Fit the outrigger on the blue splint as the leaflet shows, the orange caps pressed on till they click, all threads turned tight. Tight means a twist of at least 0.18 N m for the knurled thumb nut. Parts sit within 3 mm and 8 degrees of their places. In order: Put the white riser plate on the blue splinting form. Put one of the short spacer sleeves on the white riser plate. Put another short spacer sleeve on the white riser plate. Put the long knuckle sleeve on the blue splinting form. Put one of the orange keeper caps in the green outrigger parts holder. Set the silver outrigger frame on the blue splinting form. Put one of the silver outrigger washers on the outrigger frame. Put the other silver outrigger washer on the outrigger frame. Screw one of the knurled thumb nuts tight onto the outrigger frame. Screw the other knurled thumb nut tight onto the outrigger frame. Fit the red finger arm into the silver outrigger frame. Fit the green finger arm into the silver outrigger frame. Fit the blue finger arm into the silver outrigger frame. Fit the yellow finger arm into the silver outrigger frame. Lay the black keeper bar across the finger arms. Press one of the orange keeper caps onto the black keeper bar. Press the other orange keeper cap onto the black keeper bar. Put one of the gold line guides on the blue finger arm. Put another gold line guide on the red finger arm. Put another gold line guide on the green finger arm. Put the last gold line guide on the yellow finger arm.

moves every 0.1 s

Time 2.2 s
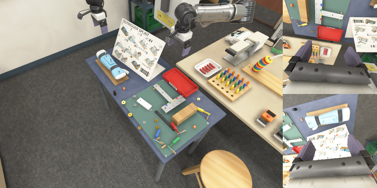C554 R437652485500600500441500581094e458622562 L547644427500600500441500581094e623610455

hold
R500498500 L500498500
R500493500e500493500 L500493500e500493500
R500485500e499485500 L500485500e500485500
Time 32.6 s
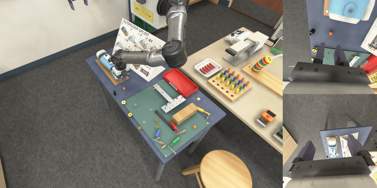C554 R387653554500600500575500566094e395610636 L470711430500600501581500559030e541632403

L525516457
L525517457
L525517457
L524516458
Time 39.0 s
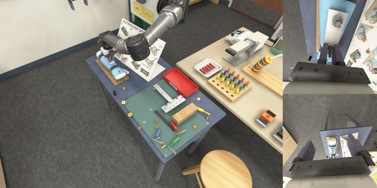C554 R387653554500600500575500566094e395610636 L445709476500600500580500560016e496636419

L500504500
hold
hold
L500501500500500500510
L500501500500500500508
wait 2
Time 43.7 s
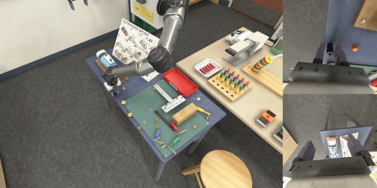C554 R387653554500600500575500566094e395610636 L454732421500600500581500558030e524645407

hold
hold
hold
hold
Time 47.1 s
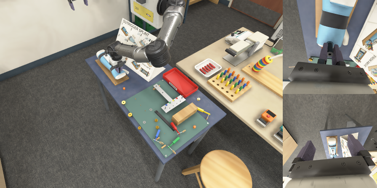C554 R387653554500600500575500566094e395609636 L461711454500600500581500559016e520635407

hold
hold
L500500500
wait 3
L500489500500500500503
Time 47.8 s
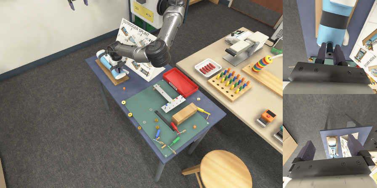C554 R387653554500600500575500566094e395609636 L461711454500600500581500559024e520635407

L501480498
L505481486500497500500
L510489474500493500500
L513511469500492500500
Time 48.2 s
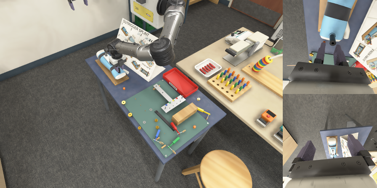C554 R387653554500600500575500566094e395609636 L463704449500600500577500563027e527631405

L512532470500493500500
L511542474500495500500
L509541478500496500500e509517500
L507532482500496500500
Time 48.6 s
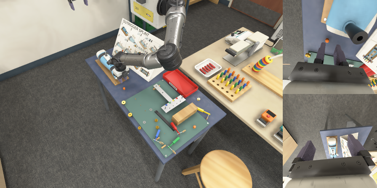C554 R387653554500600500575500566094e395610636 L468720437500600500572500570027e534638404

L505521488500497500500
L502511495
hold
hold
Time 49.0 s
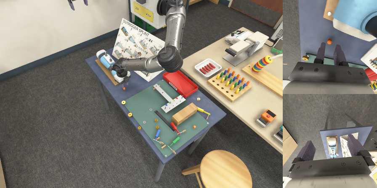C554 R387653554500600500575500566094e395610636 L469726434500600500570499572027e535641404

L500499500
hold
hold
L500508500
L500516499
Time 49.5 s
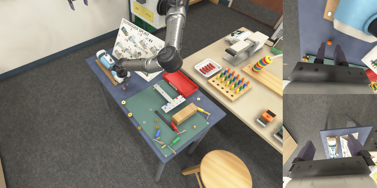C554 R387653554500600500575500566094e395610636 L469728434500600500570500572027e535642404

L500519500
L500517500
L500513500
L500508500
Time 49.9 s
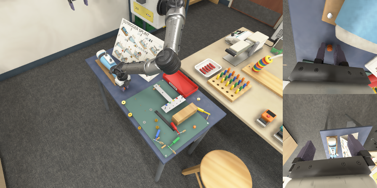C554 R387653554500600500575500566094e395610636 L469735434500600500570499572027e533646405

L500504500
hold
hold
hold
L500500500500500500473
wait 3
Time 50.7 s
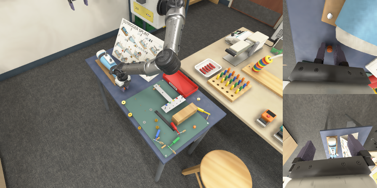C554 R387653554500600500575500566094e395610636 L469736434500600500570500572025e533647406

hold
hold
hold
hold
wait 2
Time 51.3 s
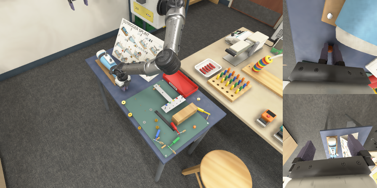C554 R387653554500600500575500566094e395610636 L469736434500600500570499572014e533647406

L504492497
L511483493500499500500
L524482484500497500500e529483493
L536485476500497500500
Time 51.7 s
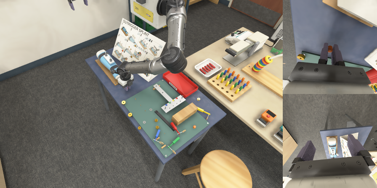C554 R387653554500600500575500566094e395610636 L477729429500600500568500573014e540642404

L542489473500497500500
L543492473500497500500
L539499475500497500500
L532505479500496500500
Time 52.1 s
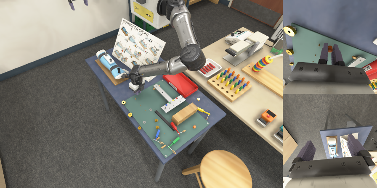C554 R387653554500600500575500566094e395610636 L495727418500600500564500577014e561638404

L519512487
L508516495
L501515499e494502499
L499509500e493500499
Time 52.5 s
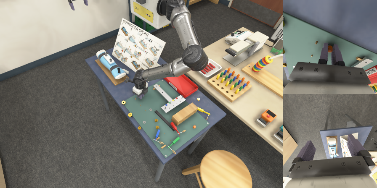C554 R387653554500600500575500566094e395610636 L498733416500600500563500577014e565640405

L500503499e497501500
hold
L500501500
hold
L500500500500500500511
hold
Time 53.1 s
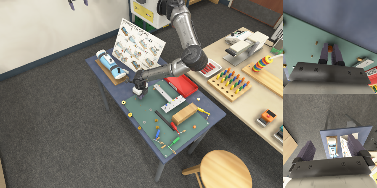C554 R387653554500600500575500566094e395610636 L498734415500600500563500577014e564640405

hold
hold
hold
hold
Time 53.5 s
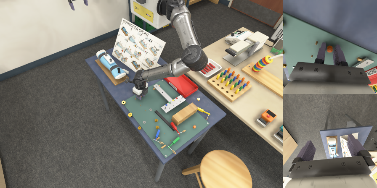C554 R387653554500600500575500566094e395610636 L498734415500600500563500577025e564640405

hold
hold
L503493500
L508485500500501500500
L522484498500504500500
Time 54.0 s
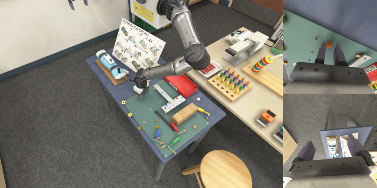C554 R387653554500600500575500566094e395610636 L501729415500600500564500577025e567638405

L536487497500506500500
L544491497500507500500
L547494497500508500500
L548495497500508499500
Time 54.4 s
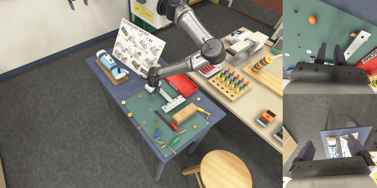C554 R387653554500600500575500566094e395610636 L520726414500600500573500569025e586635411

L548495497500508499500
L545495497500507500500
L541496497500506500500
L530497498500505500500
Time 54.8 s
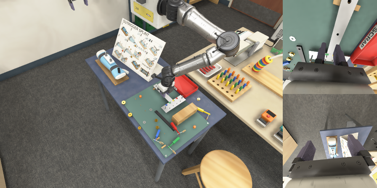C554 R387653554500600500575500566094e395610636 L539724413500600500579500561025e605632422

L520498498500503500500
L509499499
hold
hold
L500500499500500500521
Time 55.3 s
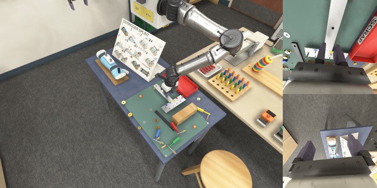C554 R387653554500600500575500566094e395610636 L543723413500600500580500560025e610632425

hold
L500500500
hold
hold
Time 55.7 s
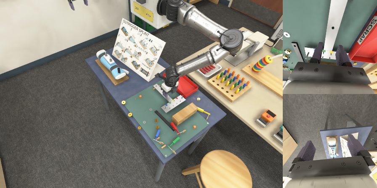C554 R387653554500600500575500566094e395610636 L543723413500600500580500560044e610632425

hold
L500501500
L500509500
L500517499
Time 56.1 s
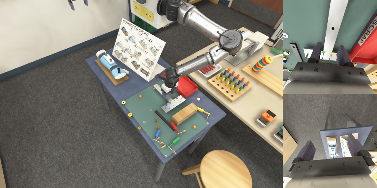C554 R387653554500600500575500566094e395610636 L543726413500600500580500560046e609632425

L499519499500501500500
L500518500
L500514501
L501510500
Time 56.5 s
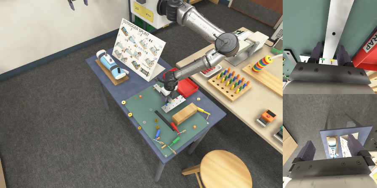C554 R387653554500600500575500566094e395610636 L543733413500600500581500559046e605633421

hold
L500501500
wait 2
L500500500500500500460
L500500500500500500460
L500500500500500500460
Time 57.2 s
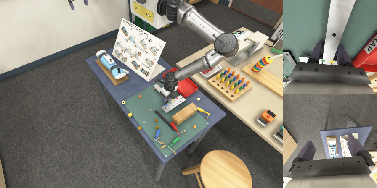C554 R387653554500600500575500566094e395610636 L543734413500600500581500559046e604634421

hold
L500500500500500500462
hold
hold
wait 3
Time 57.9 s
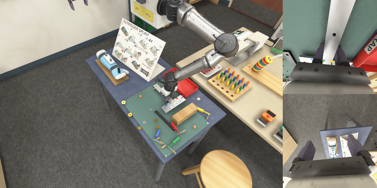C554 R387653554500600500575500566094e395610636 L543734413500600500581500559032e604634421

L500491500
L498481501
L488472507
L477468513
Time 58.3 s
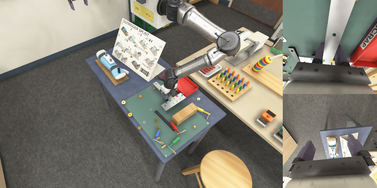C554 R388653554500600500575500566094e395610636 L541727414500600500581500559032e606632423

L467472519
L461478523
L459481524
L459482525
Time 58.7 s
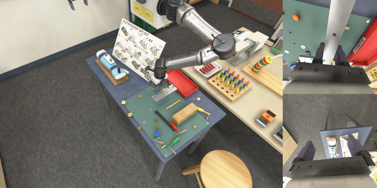C554 R387653554500600500575500566094e395610636 L525716423500600500581500559032e598633417

L459483525
L459483525500500500500e454501480
L459483525e451497481
L459483525
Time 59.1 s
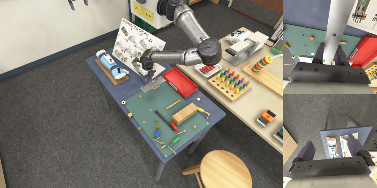C554 R387653554500600500575500566094e395610636 L507709434500600500580500559032e578634408

L459484524
L459484525
L459483525
L459483525e445494497
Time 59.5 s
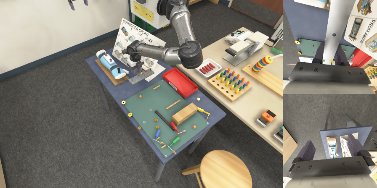C554 R387653554500600500575500566094e395609636 L489702445500600500580500559032e555633403

L459484525e444492501
L459486525e446493504
L458489525
L458492525
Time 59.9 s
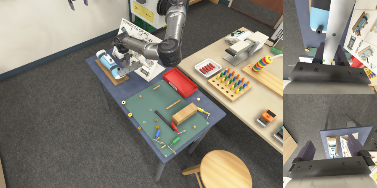C554 R387653554500600500575500566094e395610636 L470696456500600500581500559032e531631404

L459496525
L462500523
L472502517
L482501511
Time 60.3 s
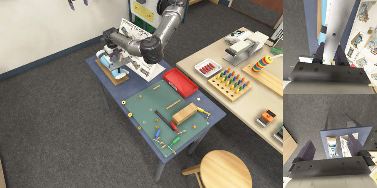C554 R387653554500600500575500566094e395610636 L454696465500600500581500559032e512632410

L491500505
hold
hold
hold
hold
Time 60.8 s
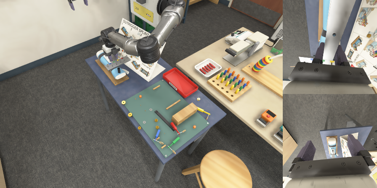C554 R387653554500600500575500566094e395610636 L452696467500600500581500559032e509633411

L500506499
L500513499
L501513500
L500510501e498503501
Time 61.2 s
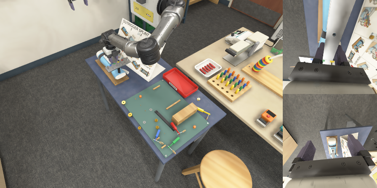C554 R387653554500600500575500566094e395610636 L452700467500600500581500559032e509636411

L500511500e498502501
L500514500
L500512500
L500508500
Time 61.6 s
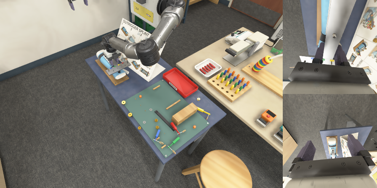C554 R387653554500600500575500566094e395610636 L452706467500600500581500559032e508638412

L500504500
hold
hold
hold
L500503500502500501510
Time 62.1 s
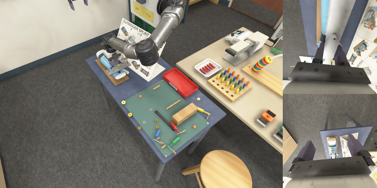C554 R387653554500600500575500566094e395610636 L452707467501600499580500559032e508638412

L500503500501500501508
L500503500501500501500
hold
hold
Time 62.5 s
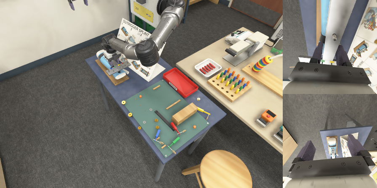C554 R387653554500600500575500566094e395610636 L452707467500600500580500559040e508639412

hold
hold
hold
hold
L501490499
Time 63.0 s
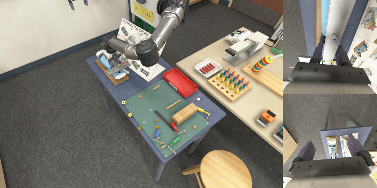C554 R387653554500600500575500566094e395610636 L452707467500600500580500559040e508639412

L503480496
L511474485
L521475475
L528484466
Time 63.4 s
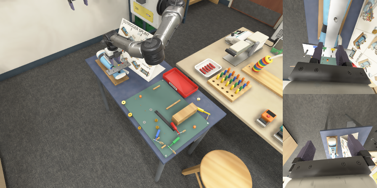C554 R387653554500600500575500566094e395610636 L457697461500600500580500559040e517633408

L532495461
L533505460e549497489
L532512461e548500492
L531516461e547504495
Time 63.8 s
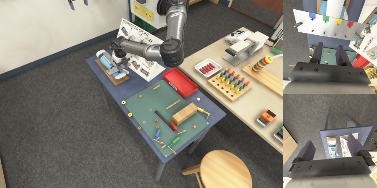C554 R387653554500600500575500566094e395610636 L471698444500600500580500559040e539631403

L531518462e547505497
L531519462e543504500
L531520462
L530520462
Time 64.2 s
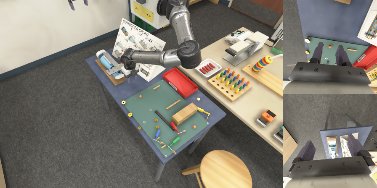C554 R387653554500600500575500566094e395610636 L485707427500600500580500559040e558633403

L530520463
L531520463500501500500
L531520462
L530520463
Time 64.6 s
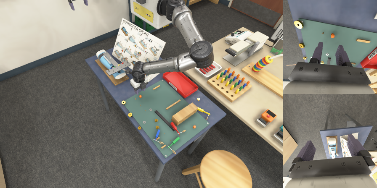C554 R387653554500600500575500566094e395610636 L499716411500600500581500559040e573635406

L530520463e518499505
L529519464
L527517466
L521513475
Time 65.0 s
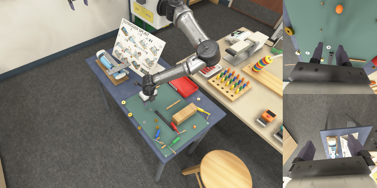C554 R387653554500600500575500566094e395610636 L512724395500600501581500559040e580636408

L514509483
L506504492
hold
L500500500
hold
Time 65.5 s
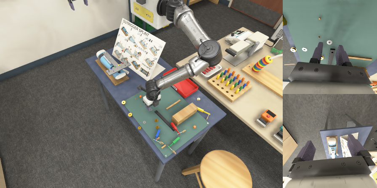C554 R387653554500600500575500566094e395610636 L515726391500600500581500559040e582636409

L500502500500500500490
L499508499
L499514499
L500516500
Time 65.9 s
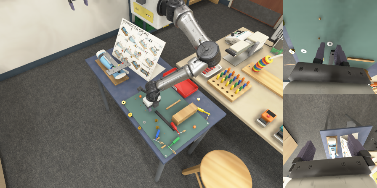C554 R387653554500600500575500566094e395610636 L515730390500600500581500559030e580637409

L500515500
L500512500
L500508500
L500504500
